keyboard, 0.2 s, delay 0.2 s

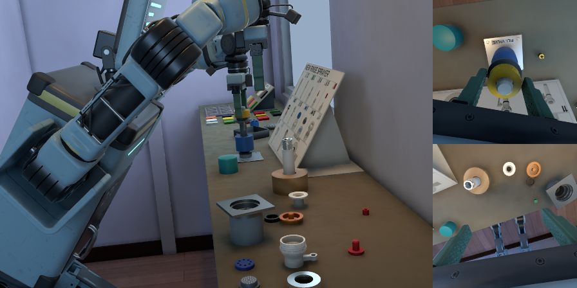R 83 128 1126, 0 100 0, -8 0 -100, 110. L 52 262 1554, -1 100 0, 29 0 96, 56. Base. Camera 412, -2 22 97, 100 10 0

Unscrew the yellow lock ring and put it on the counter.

L> x13
